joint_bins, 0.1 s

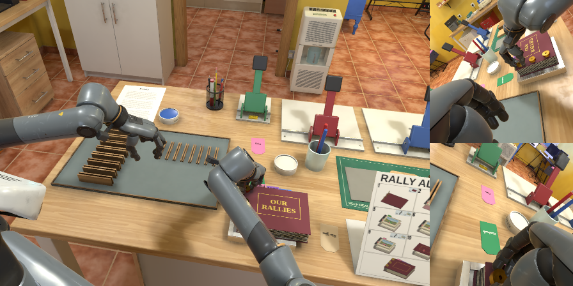R joints 57 40 -55 96 37 -81 67, 666 -85 92, -1 1 -100, 100 -9 -2, 16, tips 16 31 124, 25 64 125, 6 62 124, -13 40 58. L joints 47 83 -29 131 88 -67 20, 515 172 225, 1 1 -100, -76 65 0, 37, tips 16 -20 123, 26 -74 125, 6 -73 124, -13 -40 66. Torso joints 555. Base. Camera 12 -329 870, 66 37 -65, 50 -86 3

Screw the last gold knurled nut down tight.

133 113 128 113 120 103 161 4 127 122 130 129 131 130 128 131 129 128 128 128 128 128 128 128 128 128 128 98 128 128 128 128 128 128 128 128 128 128 128 128 128 128 128 128
